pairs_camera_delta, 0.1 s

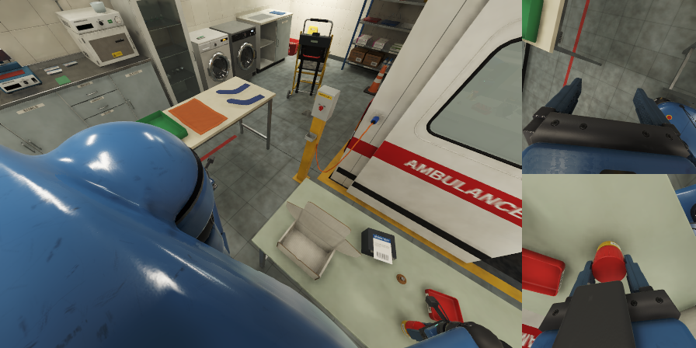R 585 579 643, 0 60 80, -97 20 -16, 55. L -262 34 819, -17 14 98, 80 60 5, 94. Base. Camera 920, 0 -60 -80

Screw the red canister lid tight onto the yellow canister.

R: position x=+1 y=+7 z=+6 rotation rx=-0.3 ry=+18.0 rz=+23.8 grip=-10 | L: position x=+3 y=+0 z=-1 rotation rx=+0.0 ry=-0.1 rz=+0.1 | base forward=+0 left=+0 turn_left=+0.0
